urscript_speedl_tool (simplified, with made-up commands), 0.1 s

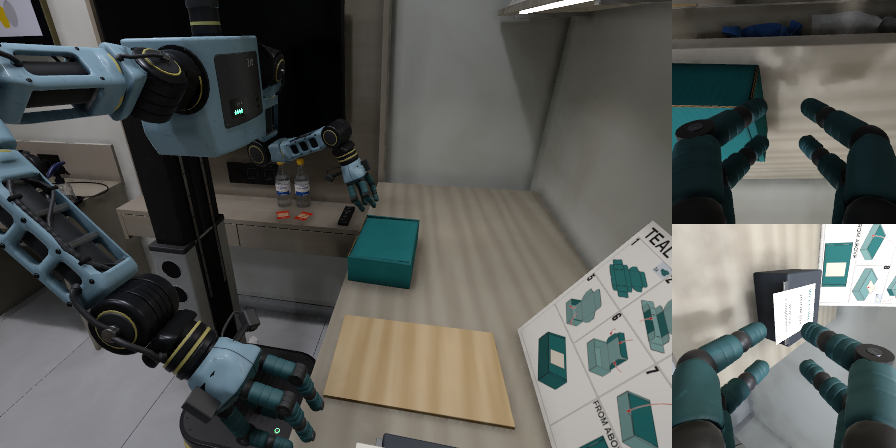R -54 397 266, 77 62 -18, 60 -79 -15, 27, tips 19 -21 131, 19 22 131, -19 22 131, -19 -21 131. L 86 442 986, 41 91 -11, 26 0 96, 26, tips 19 21 131, 19 -21 131, -19 -21 132, -19 22 132. Base. Camera 1389, -1 46 89, 100 2 0

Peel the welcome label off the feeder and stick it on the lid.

right: speedl(in_tool([-0.012, -0.058, 0.119, -0.58, 0.01, -0.01]), a=5)
right: rq_move(215)
right: set_thumb([0.000, 0.062, -0.014])
right: set_index([0.000, -0.094, -0.022])
right: set_middle([0.000, -0.094, -0.022])
right: set_ring([0.000, 0.094, -0.022])
left: speedl(in_tool([0.002, -0.003, -0.003, 0.00, 0.00, 0.00]), a=5)
left: rq_move(196)
left: set_thumb([0.000, 0.000, 0.000])
left: set_index([0.000, 0.000, 0.000])
left: set_middle([0.000, 0.000, 0.000])
left: set_ring([0.000, 0.000, 0.000])
set_base([0.000, 0.000, 0.00])
